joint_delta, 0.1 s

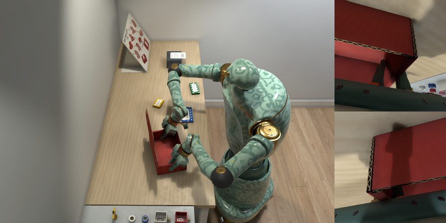R joints 98 34 -104 119 74 -93 122, 530 -118 23, 51 -1 -86, 2 100 0, 9. L joints 105 34 -108 120 75 -89 122, 534 115 46, 53 -1 -84, 2 100 0, 23. Torso joints 208. Base. Camera 745 1022 1389, -15 -69 -71, -97 23 -2

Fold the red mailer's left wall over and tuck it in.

R483499491497458507508499 L500506499496506503487477 T499 B500500500
